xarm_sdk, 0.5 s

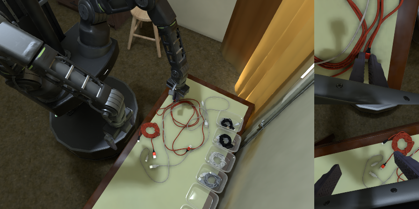R 433 -160 221, 0 0 -100, 0 100 0, 110. L 491 209 16, 0 0 -100, -98 17 0, 10. Camera 719 -361 1045, -25 41 -87, 86 52 0
right.set_servo_cartesian([433.3, -160.3, 220.6, -180.0, -0.1, 180.0])
right.set_gripper_position(850)
left.set_servo_cartesian([491.3, 209.4, 16.4, 179.9, 0.1, -100.0])
left.set_gripper_position(79)

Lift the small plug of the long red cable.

right.set_servo_cartesian([438.7, -148.2, 241.0, -187.0, 0.4, 178.3])
right.set_gripper_position(757)
left.set_servo_cartesian([491.3, 208.7, 48.7, 179.9, 0.2, -100.0])
left.set_gripper_position(3)
